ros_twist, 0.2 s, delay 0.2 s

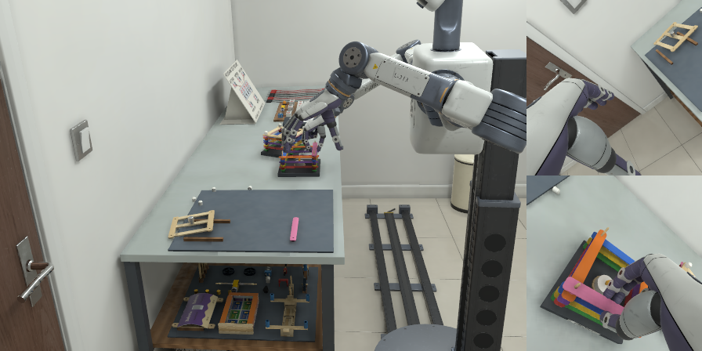R 464 -395 94, 1 -1 -100, 100 4 1, 15, tips 15 31 125, 24 61 126, 7 62 125, -10 41 63, -22 39 57. L 374 388 368, 0 0 -100, -100 0 0, 96, tips 15 12 123, 21 -106 124, 4 -106 125, -13 -107 122, -28 -104 102. Base. Camera 236 1556 761, 20 -91 -37, -98 -20 -6

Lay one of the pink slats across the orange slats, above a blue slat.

right_twist: {linear: {x: 0.000, y: 0.000, z: -0.002}, angular: {x: 0.00, y: 0.00, z: 0.00}}
right_gripper: {position: 0.025}
right_thumb: {thumb_x: 0.000, thumb_y: -0.010, thumb_z: 0.001}
right_index: {index_x: 0.000, index_y: 0.016, index_z: 0.001}
right_middle: {middle_x: 0.000, middle_y: 0.011, middle_z: 0.000}
right_ring: {ring_x: 0.000, ring_y: 0.000, ring_z: 0.000}
right_little: {little_x: 0.000, little_y: 0.000, little_z: 0.000}
left_twist: {linear: {x: 0.000, y: 0.000, z: 0.000}, angular: {x: 0.00, y: 0.00, z: 0.00}}
left_gripper: {position: 0.096}
left_thumb: {thumb_x: 0.000, thumb_y: 0.000, thumb_z: 0.000}
left_index: {index_x: 0.000, index_y: 0.000, index_z: 0.000}
left_middle: {middle_x: 0.000, middle_y: 0.000, middle_z: 0.000}
left_ring: {ring_x: 0.000, ring_y: 0.000, ring_z: 0.000}
left_little: {little_x: 0.000, little_y: 0.000, little_z: 0.000}
cmd_vel: {linear: {x: 0.000, y: 0.000}, angular: {z: 0.00}}
